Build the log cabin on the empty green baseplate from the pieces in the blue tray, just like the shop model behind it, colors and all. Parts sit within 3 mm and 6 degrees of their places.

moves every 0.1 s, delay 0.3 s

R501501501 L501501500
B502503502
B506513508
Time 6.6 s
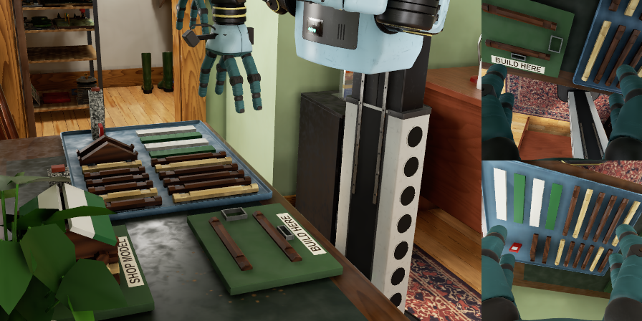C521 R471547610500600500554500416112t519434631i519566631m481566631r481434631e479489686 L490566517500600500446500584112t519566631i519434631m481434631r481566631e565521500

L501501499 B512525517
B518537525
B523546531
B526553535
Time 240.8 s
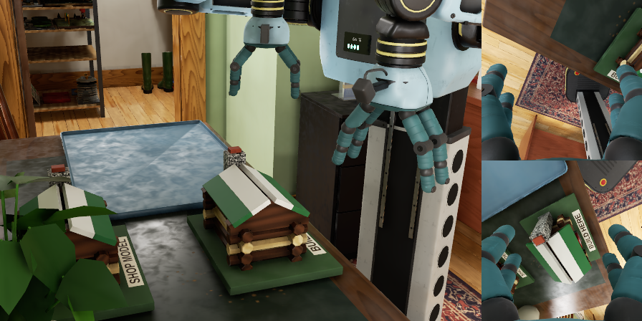C521 R507563524500600500599500487099t519442631i519557631m481557631r481442631e463526584 L544566432500600500428500570112t519566631i519434631m481434631r481566631e618523447

done
